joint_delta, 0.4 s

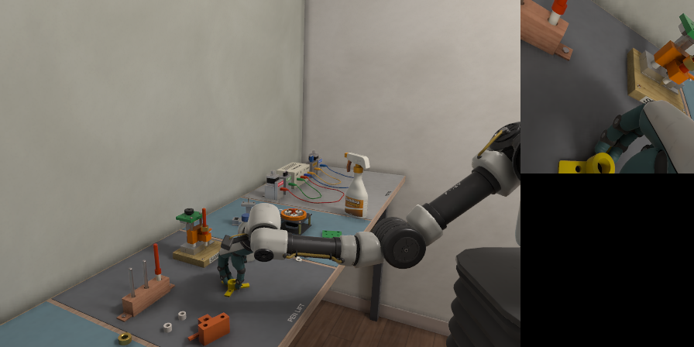R joints 47 -5 51 -31 -72 50, 662 -252 20, 0 0 -100, 72 -69 0, 22, tips 15 28 124, 24 65 125, 6 65 125, -10 40 62, -21 40 56. Torso joints 402. Base. Camera 562 669 567, 3 -96 -26, -100 -3 -1

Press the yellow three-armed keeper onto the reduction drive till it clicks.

R505499521503478487485t500512497i499494498m500495498r500501496l500501497 B500500500
